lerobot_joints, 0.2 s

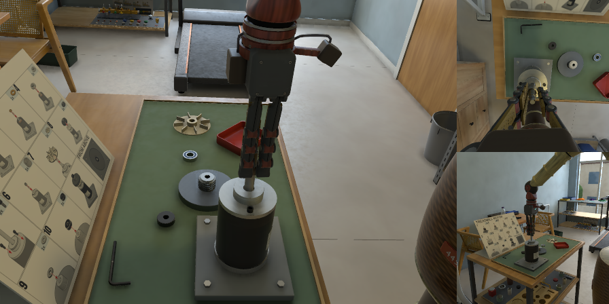R joints 10 12 29 89 0 50 0, 596 -96 227, 0 0 -100, -16 -99 0, 22. Torso joints 249. Base. Camera 790 340 568, -27 -77 -57, -95 29 6
{"j1.pos": 9.6, "j2.pos": 11.8, "j3.pos": 29.0, "j4.pos": 89.1, "j5.pos": -0.2, "j6.pos": 49.6, "j7.pos": -0.4, "grip.pos": 17, "t1.pos": 248.8, "forward.pos": 0.0, "left.pos": 0.0, "turn_left.pos": 0.0}

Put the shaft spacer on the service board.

{"j1.pos": 9.9, "j2.pos": 10.0, "j3.pos": 26.7, "j4.pos": 88.3, "j5.pos": 0.0, "j6.pos": 54.7, "j7.pos": -0.7, "grip.pos": 14, "t1.pos": 248.8, "forward.pos": 0.1, "left.pos": -0.1, "turn_left.pos": 0.0}
